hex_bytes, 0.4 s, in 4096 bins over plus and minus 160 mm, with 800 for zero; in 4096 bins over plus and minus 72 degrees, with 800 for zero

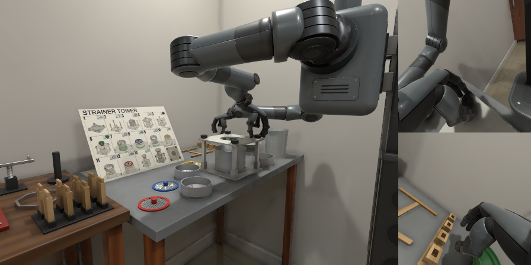R 114 205 1359, -16 97 18, -69 -24 68, 33, tips 17 21 124, 26 72 125, 6 71 125, -13 40 66. L 244 154 955, -1 100 -1, -91 -1 -41, 38, tips 17 -19 123, 26 -74 125, 6 -74 124, -13 -40 67. Base. Camera 312, 0 15 99, 100 0 0

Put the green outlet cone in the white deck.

800800800800800800CDF7FA83B7EF7FB7D87FA8007E17F38008008008008008008008008009B0800800800800800800800800800800800800800800800
